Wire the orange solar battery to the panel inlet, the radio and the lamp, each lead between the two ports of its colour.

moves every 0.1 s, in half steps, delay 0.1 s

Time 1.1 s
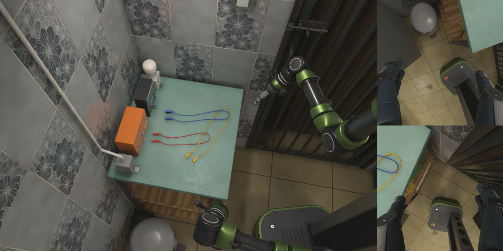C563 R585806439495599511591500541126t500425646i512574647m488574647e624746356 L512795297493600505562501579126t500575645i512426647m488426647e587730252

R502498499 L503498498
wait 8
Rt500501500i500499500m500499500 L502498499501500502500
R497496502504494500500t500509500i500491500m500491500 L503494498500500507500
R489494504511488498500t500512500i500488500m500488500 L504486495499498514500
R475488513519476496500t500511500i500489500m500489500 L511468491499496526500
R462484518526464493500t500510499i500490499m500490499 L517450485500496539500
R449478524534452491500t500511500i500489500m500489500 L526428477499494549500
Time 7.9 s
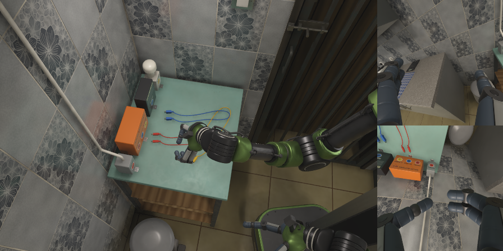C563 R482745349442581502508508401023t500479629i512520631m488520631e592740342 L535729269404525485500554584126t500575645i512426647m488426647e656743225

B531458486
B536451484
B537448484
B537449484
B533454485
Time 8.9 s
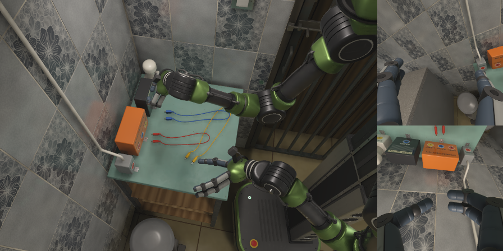C563 R455746404443582506500507400023t500479629i512520631m488520631e566740385 L501730319404525493508555583126t500575645i512426647m488426647e619743262

hold
hold
hold
hold
hold
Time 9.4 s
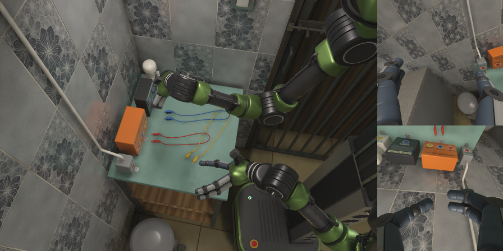C563 R456745402442581507500508400023t500479629i512520631m488520631e565740385 L502729317403525493508554584126t500575645i512426647m488426647e618743263

hold
hold
hold
hold
hold
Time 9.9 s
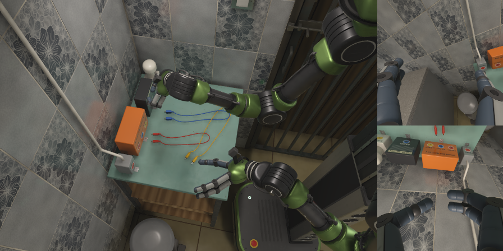C563 R456746403442582506500507400023t500479629i512520631m488520631e565740385 L502729318403525493508555583126t500575645i512426647m488426647e618743263

hold
R501500502 L501500502
R503504500 L503504500
R504512499e500514500 L504512499e500514500
R504522499e498526501 L504522499e498526501
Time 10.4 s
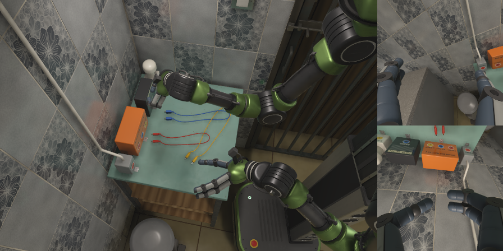C563 R456746403442582506500507400023t500479629i512520631m488520631e565740385 L502730318403525493508555583126t500575645i512426647m488426647e618743263

R503534498e497538500 L504534499e497540502
R502542499e497546500 L502542499e497548502
R500552500e500552500 L500554500e500552500
R501562502e503554500 L500562500e502554499
R503564500e503556500 L503564500e503552498
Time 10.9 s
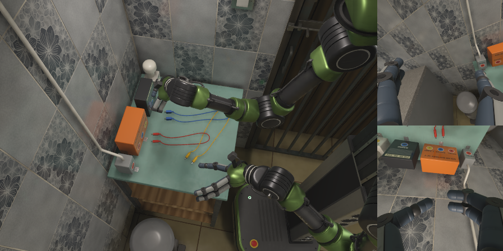C563 R456755403442582506500507400023t500479629i512520631m488520631e566748385 L502738318403525493508555583126t500575645i512426647m488426647e619751263

R503560500e503554500 L504560499e502554499
R504556499e500554500 L504558499e502554499
R503554500e500554500 L503556500e500554500
R503552500e498554501 L503552500e498554501
R502552499e497554500 L503552500e498554501
